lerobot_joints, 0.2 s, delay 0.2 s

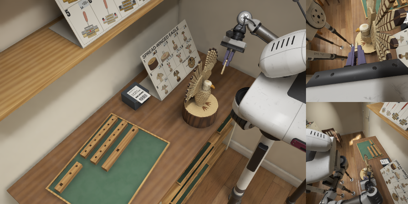R joints 113 98 -64 112 -28 106 105, 450 -200 1185, -7 66 -75, 100 7 -3, 6. Torso joints 672. Base. Camera 87 864 2209, 38 -50 -78, -80 -60 -1
{"j1.pos": 113.2, "j2.pos": 97.9, "j3.pos": -64.2, "j4.pos": 112.3, "j5.pos": -28.3, "j6.pos": 106.2, "j7.pos": 105.1, "grip.pos": 6, "t1.pos": 672.2, "forward.pos": 0.0, "left.pos": 0.0, "turn_left.pos": 0.0}

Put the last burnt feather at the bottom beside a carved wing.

{"j1.pos": 105.4, "j2.pos": 89.1, "j3.pos": -79.2, "j4.pos": 92.8, "j5.pos": -24.4, "j6.pos": 110.1, "j7.pos": 94.4, "grip.pos": 0, "t1.pos": 672.6, "forward.pos": 0.0, "left.pos": 0.2, "turn_left.pos": 0.0}
